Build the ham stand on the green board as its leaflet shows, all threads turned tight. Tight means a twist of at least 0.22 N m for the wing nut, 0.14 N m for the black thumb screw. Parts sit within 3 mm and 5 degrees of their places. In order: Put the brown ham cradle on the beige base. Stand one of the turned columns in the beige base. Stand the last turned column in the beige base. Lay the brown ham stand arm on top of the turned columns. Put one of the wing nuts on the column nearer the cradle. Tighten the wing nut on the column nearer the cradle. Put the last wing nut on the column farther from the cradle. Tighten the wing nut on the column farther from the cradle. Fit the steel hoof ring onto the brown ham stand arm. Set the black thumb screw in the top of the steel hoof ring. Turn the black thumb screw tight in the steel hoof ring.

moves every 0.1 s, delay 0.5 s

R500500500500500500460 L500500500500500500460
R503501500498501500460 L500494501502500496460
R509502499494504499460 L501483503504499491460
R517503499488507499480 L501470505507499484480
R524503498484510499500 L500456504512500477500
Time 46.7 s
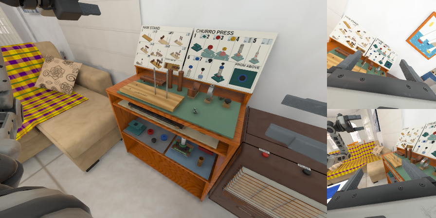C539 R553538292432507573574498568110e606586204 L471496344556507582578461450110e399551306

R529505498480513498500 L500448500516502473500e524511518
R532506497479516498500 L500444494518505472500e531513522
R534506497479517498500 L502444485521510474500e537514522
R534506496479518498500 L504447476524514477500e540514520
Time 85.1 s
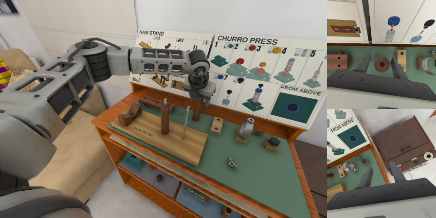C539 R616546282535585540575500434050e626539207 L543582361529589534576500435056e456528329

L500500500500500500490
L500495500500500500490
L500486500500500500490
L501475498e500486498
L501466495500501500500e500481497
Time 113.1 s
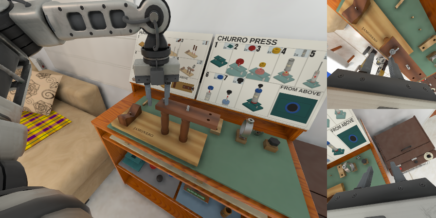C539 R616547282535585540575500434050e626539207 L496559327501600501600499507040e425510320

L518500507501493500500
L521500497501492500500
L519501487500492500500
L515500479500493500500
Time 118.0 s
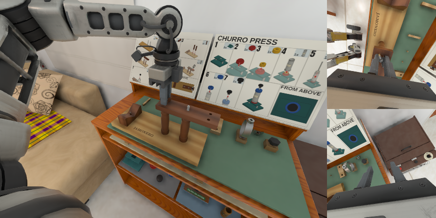C539 R616546282535585540575500434050e626539207 L503563334500600500548500587015e432506321

L501500500500522500500
L501500500500515500500
L501500500500511500500
L500500500500510500500
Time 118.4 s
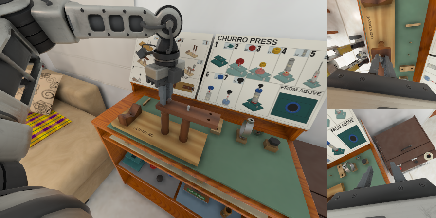C539 R616546282535585540575500434050e626539207 L503563334500600500581500559015e432508322

L500500500500510500500
L501500500500512500500
L501500500500519500500
L501500500500525500500
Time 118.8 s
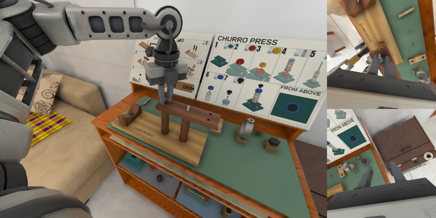C539 R616546282535585540575500434050e626539207 L503563334500600500594500534015e432509322

L501500500500521500500
L500500500500494500500
hold
hold
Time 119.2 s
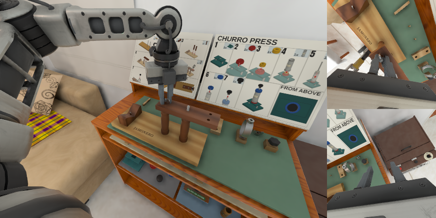C539 R616546282535585540575500434050e626539207 L503563334500600500598500519015e432510322

hold
hold
L500500500500512500500
L500500500500525500500
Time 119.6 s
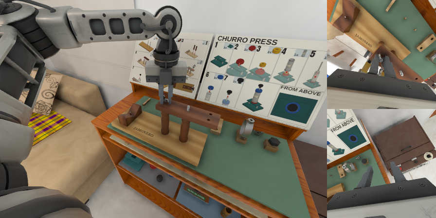C539 R616546282535585540575500434050e626539207 L503563334500600500600500501015e432511323

L500500500500529500500
L500500500500526500500
L500500500500517500500
hold
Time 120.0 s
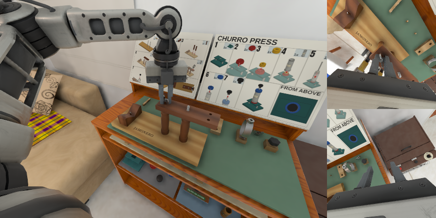C539 R616546282535585540575500434050e626539207 L503563334500600500600500504014e432511323

hold
L500500500500502500535
hold
hold
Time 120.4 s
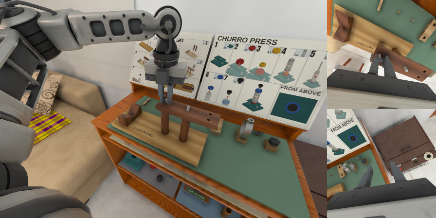C539 R616546282535585540575500434050e626539207 L503563334500600500595500469015e432513323

hold
R500501501 L500499500
R498505507499498500500e500497503 L500492500
R495510515499495500500e500496505 L500482500
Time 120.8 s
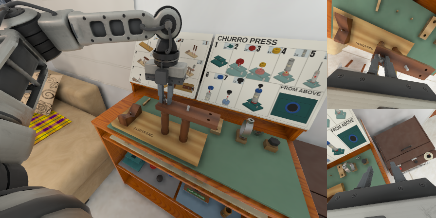C539 R616546282535585540575500434050e626539207 L503563334500600500594500466033e432513323

R493516523499493501500 L500473501502500500500
R491522530498491501500 L497470503504499500500
R489529534497489501500 L481479511507498499500e482492490
R488533536497487501500 L465491521510496497500
